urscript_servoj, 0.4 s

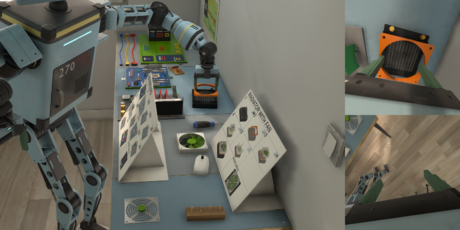R joints 52 118 -44 121 -72 77 -169, 263 -528 303, 0 0 -100, -1 -100 0, 110. L joints 97 66 -110 72 -85 63 -60, 466 549 75, 1 1 -100, 91 41 1, 94. Torso joints 488. Base. Camera 1070 -1150 1021, -36 77 -53, 90 43 2
servoj([0.9125, 2.0554, -0.7620, 2.1149, -1.2650, 1.3444, -2.9456]) # right
rq_move(0) # right
servoj([1.6879, 1.1524, -1.9171, 1.2619, -1.4824, 1.0974, -1.0431]) # left
rq_move(37) # left
set_torso([0.488])
set_base([0.000, 0.000, 0.0000])

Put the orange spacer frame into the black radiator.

servoj([0.8015, 1.8926, -0.6701, 2.1766, -1.3988, 1.3399, -2.7348]) # right
servoj([1.6712, 1.1446, -1.9164, 1.2489, -1.4776, 1.0812, -1.0504]) # left
rq_move(30) # left
set_base([0.000, 0.000, 0.0002])
